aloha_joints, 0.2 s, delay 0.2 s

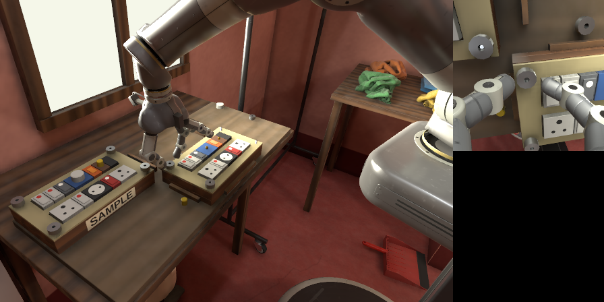R joints -68 56 -48 89 20 66 73, 560 328 102, 3 -13 -99, 18 -98 13, 29, tips 0 -28 175, 30 118 163, 0 25 178, -30 124 157. Torso joints 768. Camera 4 662 566, 59 -57 -57, -66 -75 7
[-1.190, 0.973, -0.835, 1.560, 0.354, 1.144, 1.269, 0.19, 0.000, -0.028, 0.175, 0.030, 0.118, 0.163, 0.000, 0.025, 0.178, -0.030, 0.124, 0.157, 0.768]

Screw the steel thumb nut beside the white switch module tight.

[-1.049, 0.851, -0.602, 1.618, 0.227, 0.963, 0.577, 0.20, 0.000, -0.029, 0.176, 0.030, 0.121, 0.160, 0.000, 0.025, 0.178, -0.030, 0.125, 0.157, 0.768]
